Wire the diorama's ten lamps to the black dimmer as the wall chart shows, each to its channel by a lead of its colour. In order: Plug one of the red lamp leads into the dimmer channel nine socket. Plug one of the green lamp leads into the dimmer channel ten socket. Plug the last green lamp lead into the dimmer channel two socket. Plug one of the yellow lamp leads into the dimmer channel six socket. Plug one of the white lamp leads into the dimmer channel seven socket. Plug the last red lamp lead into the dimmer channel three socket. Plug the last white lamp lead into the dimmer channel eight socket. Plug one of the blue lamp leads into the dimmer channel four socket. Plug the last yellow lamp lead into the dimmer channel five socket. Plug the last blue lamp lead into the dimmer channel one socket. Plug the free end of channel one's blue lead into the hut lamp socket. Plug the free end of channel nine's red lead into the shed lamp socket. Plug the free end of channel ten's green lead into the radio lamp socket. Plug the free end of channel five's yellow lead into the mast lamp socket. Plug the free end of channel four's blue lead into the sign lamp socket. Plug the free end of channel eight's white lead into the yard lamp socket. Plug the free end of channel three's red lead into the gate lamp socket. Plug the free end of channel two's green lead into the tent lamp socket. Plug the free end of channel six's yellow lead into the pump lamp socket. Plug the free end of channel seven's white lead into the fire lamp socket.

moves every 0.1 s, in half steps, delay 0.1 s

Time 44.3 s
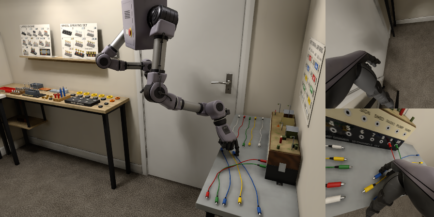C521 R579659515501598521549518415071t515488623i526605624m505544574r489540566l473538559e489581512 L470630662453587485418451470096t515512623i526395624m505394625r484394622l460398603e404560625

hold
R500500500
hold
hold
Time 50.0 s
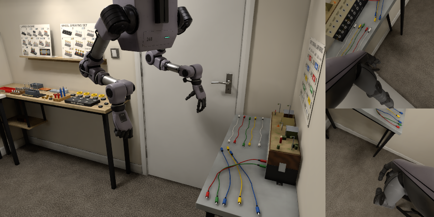C521 R447630502464587533562549438010t515529608i522564609m505544574r489540566l473538560e402560563 L547630600468587537440451564096t515512623i526395624m505394625r484394622l460398603e486560646

B504492436
B504492442
B503493447
B503494453
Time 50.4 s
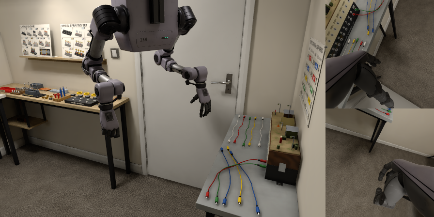C521 R433630506471587539549549428010t515529608i522564609m505544574r489540566l473538560e401560575 L550630583476587543453451574096t515512623i526395624m505394625r484394622l460398603e500560640

B502495459
B502495466
B502496472
B502497480
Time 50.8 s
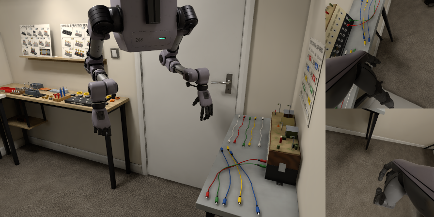C521 R424630510476587543539549422010t515529608i522564609m505544574r489540566l473538560e402560584 L551630571482587546464451579096t515512623i526395624m505394625r484394622l460398603e509560634

B501498486
B500499493
hold
hold
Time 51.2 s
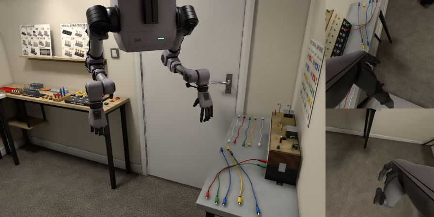C521 R422630512477587543536549420010t515529608i522564609m505544574r489540566l473538560e402560585 L551630568484587546467451581096t515512623i526395624m505394625r484394622l460398603e510560632

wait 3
Lm500510500r500504501
Lm500534493r502523499l503512505
Lm500554471r505557480l509542503
Li500501500m500547457r504558455l512561479
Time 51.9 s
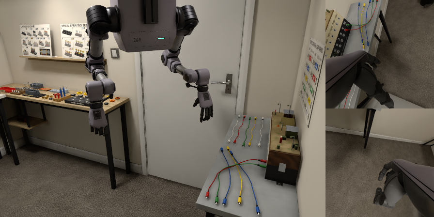C521 R422630512477587543536549420010t515529608i522564609m505544574r489540566l473538560e402560585 L551630568484587546467451581090t515512623i526395624m505420621r486412622l462407607e510560632

Lm500525463r502535451l509546455
Ll503519457
Lm500502493l500501478
Lm500500495r500500494l500500493
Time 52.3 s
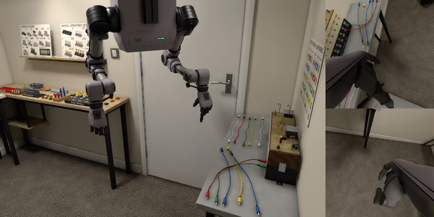C521 R422630512477587543536549420010t515529608i522564609m505544574r489540566l473538560e402560585 L551630568484587546467451581071t515512623i526396625m505456579r489460572l473463567e510560632

L503502499500498500500t500498501i499506501l500500498
L512510492499490497500t500494501i499510501
L525520486496480494500t500491501i499512501
L541532477491468490500t500489501i499511498
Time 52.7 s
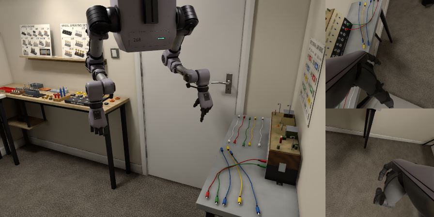C521 R422630512477587543536549420010t515529608i522564609m505544574r489540566l473538560e402560585 L552632566482588544462452579064t515509624i525404626m505456575r489460566l473463560e513561632

L555538472487458489500t500489501i499510493
L569542464483450487500i499510488
L577542460479448488500t500496496i500509487
L581540460474448488500t500494491i499509491
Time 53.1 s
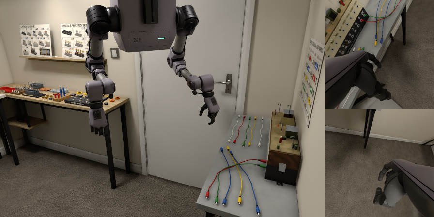C521 R422630512477587543536549420010t515529608i522564609m505544574r489540566l473538560e402560585 L563639560478592531438462569045t515497625i524418618m505456574r489460566l473463560e521564631

L587536462473448488500t500492487i499509496
L589528461472450489500t500491487i499510499
L591522462469452493500t500491492i499505500
L595516463466454494500t500490496i500505500
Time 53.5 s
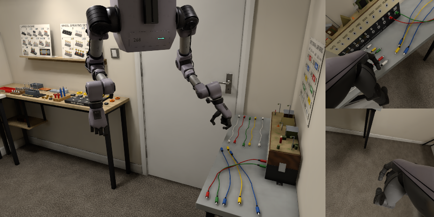C521 R422630512477587543536549420010t515529608i522564609m505544574r489540566l473538560e402560585 L581647551477597504414478545029t515487612i523430609m505456574r489460566l473463560e535567628

L597510464465456496500t500490499i500503500
L591502468467462496500t500495500i500503500
L580502474471468498500t500498500
L558512483477476500500t500499500
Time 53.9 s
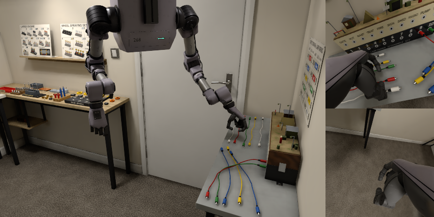C521 R422630512477587543536549420010t515529608i522564609m505544574r489540566l473538560e402560585 L602649542483595474403488520015t515476609i523435609m505456574r489460566l473463560e548569625

L537522488485484501500t500497500
L517528494t500499500
L504526500t500496498i499504498m500500499r500500499l500500499
L500514500t500498500i500500501m500500499r500500501
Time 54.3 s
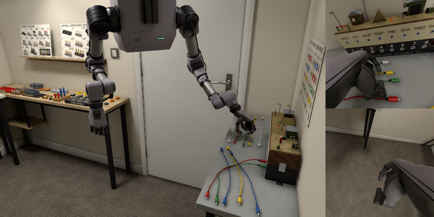C521 R422630512477587543536549420010t515529608i522564609m505544574r489540566l473538560e402560585 L611653539487591461401489509013t516474609i522436609m505456574r489460566l473463560e551571620

Lt500499500i500498501m500501500r500500501
Li500498501m500500501
hold
hold
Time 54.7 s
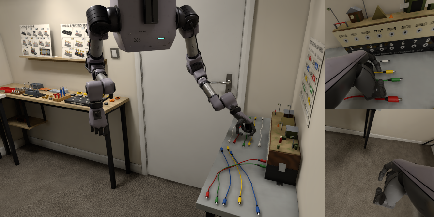C521 R422630512477587543536549420010t515529608i522564609m505544574r489540566l473538560e402560585 L611655539487591462401490509011t516472608i522436610m505456575r489460567l473463559e551572619

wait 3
L498524495498500499500
L496546488
L494550487
L498536493
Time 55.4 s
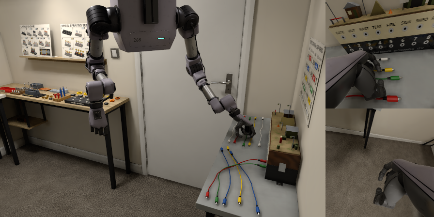C521 R422630512477587543536549420010t515529608i522564609m505544574r489540566l473538560e402560585 L610661537487591461401490509011t516472608i522436610m505456575r489460567l473463559e548576613

L496520492
L493510485
L490506481
L490508481
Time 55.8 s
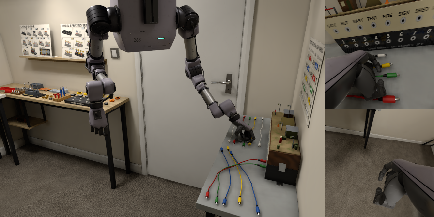C521 R422630512477587543536549420010t515529608i522564609m505544574r489540566l473538560e402560585 L609665535488591461401490509011t516472608i522436609m505456575r489460567l473463559e546578610

L492506486
Li500499501
hold
L496506499
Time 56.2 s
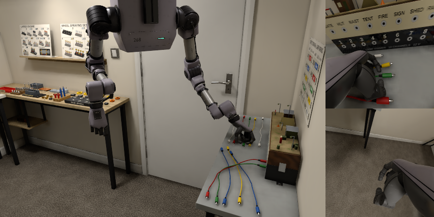C521 R422630512477587543536549420010t515529608i522564609m505544574r489540566l473538560e402560585 L609665533488591461401491509010t516472608i522436609m505456575r489460567l473463559e546578609

Lt500500501
hold
Lt500499501i500498502
hold
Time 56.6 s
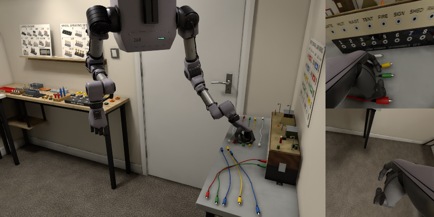C521 R422630512477587543536549420010t515529608i522564609m505544574r489540566l473538560e402560585 L609665533488591460401491509010t516472608i522436609m505456575r489460567l473463559e546578609

L496508499t500496500i500503501
L498512499t500495500i500504500
Li500505500
L494512500i500504500
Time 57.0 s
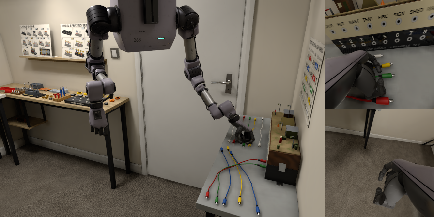C521 R422630512477587543536549420010t515529608i522564609m505544574r489540566l473538560e402560585 L609665533488591460401491509005t516468608i522439609m505456575r489460567l473463559e546578609

Lt499498500i499504501
Li499504501
Lt500498501i500504501
Lt500497501i500504501
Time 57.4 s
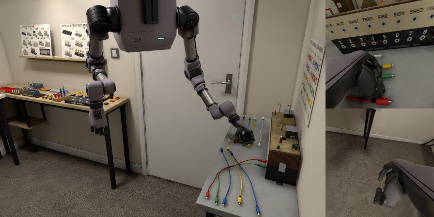C521 R422630512477587543536549420010t515529608i522564609m505544574r489540566l473538560e402560585 L609665532488591460401491509001t516466608i522443609m505456575r489460567l473463559e546579608

Li500505500
Lt499497501
Lt499497501i500501500
Lt500499500i500502499m500500499r500500499
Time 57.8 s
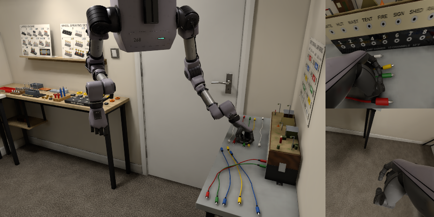C521 R422630512477587543536549420010t515529608i522564609m505544574r489540566l473538560e402560585 L609665532488591460401491509000t516464608i522446610m505456575r489460567l473463559e546579608

Lt500496498i499506497m500500497r500500497l500499498
Lt500493497i499509495l500500497
Lm500500497r500500497
Lt501493497m500500497r500500497l500500498
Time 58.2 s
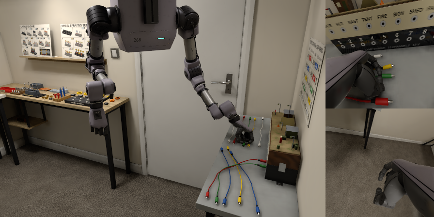C521 R422630512477587543536549420010t515529608i522564609m505544574r489540566l473538560e402560585 L609665532488591460401491509000t516462607i521447609m505456572r489460564l473462557e546579608

Lm500500497r500500497l500500498
hold
Lm500500497r500500497l500499498
L496506505
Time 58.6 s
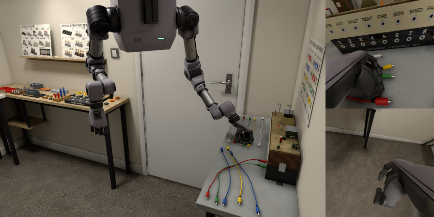C521 R422630512477587543536549420010t515529608i522564609m505544574r489540566l473538560e402560585 L609665532488591460401491509000t516462607i521447608m505456569r489460561l473462555e546579608

L497484507m500500497r500499497l500499498
L498458510502498501500
L506432517503482503500t501494498i499507497m500500497l500499498
L511420521504466508500t501495498i499506497r500499499
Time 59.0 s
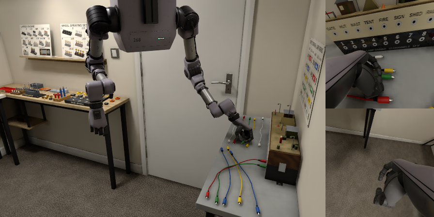C521 R422630512477587543536549420010t515529608i522564609m505544574r489540566l473538560e402560585 L609659534488591461401490506000t515462607i521447609m505456565r488459557l473461552e547575614

L509434522505452510500t502494497i500507496m500499498l500499499
L505454521507442511500t502492497i499508496r500499499
L504468518507438511500i499508495r500499499
L504478518507438511500
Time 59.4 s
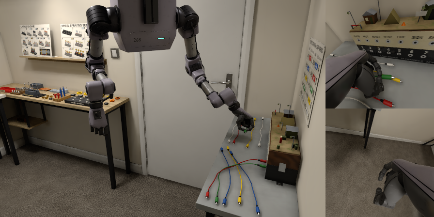C521 R422630512477587543536549420010t515529608i522564609m505544574r489540566l473538560e402560585 L611646539496592461406483469000t515462608i521448609m505455563r488458556l472460551e548574616

L506492519507436511500t502491496i499508495
L506502517507438511500
L506508517508438514500
L506512517508438514500
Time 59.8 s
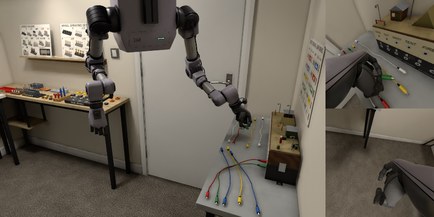C521 R422630512477587543536549420010t515529608i522564609m505544574r489540566l473538560e402560585 L612645543506594465431478431000t514462608i521448609m505455563r488457556l472460551e549578609

L508516518508436512500
L508518518507438511500
L516520519507440511500
L527522519505444508500
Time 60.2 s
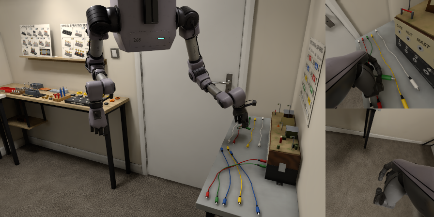C521 R422630512477587543536549420010t515529608i522564609m505544574r489540566l473538560e402560585 L614648547511596473472477407000t514462608i521448609m505455563r488457556l472460551e555580600

L539524517502454505500
L539522515501466503500
L525514507502482501500
Lt502493497i499507496
